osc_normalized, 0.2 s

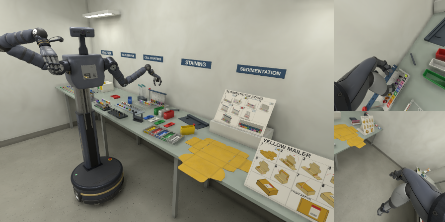R 423 -333 600, 0 0 -100, 100 0 0, 96, tips 15 -12 123, 21 106 124, 4 106 125, -13 107 122, -28 104 102. L 145 742 303, 0 0 -100, -41 -91 0, 33, tips 15 -23 124, 24 -71 125, 6 -71 125, -10 -40 66, -22 -39 59. Base. Camera 1671 -655 777, -65 67 -36, 71 70 2

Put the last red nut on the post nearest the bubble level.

[-0.002, 0.001, 0.001, 0.000, 0.000, 0.000, -1.00, 0.000, 0.000, 0.000, 0.000, 0.000, 0.000, 0.000, 0.000, 0.000, 0.000, 0.000, 0.000, 0.000, 0.000, 0.000, 0.000, 0.000, 0.000, 0.000, 0.000, 0.000, 0.32, 0.000, 0.000, 0.000, 0.000, 0.000, 0.000, 0.000, 0.000, 0.000, 0.000, 0.000, 0.000, 0.000, 0.000, 0.000, 0.107, 0.000, -0.007]
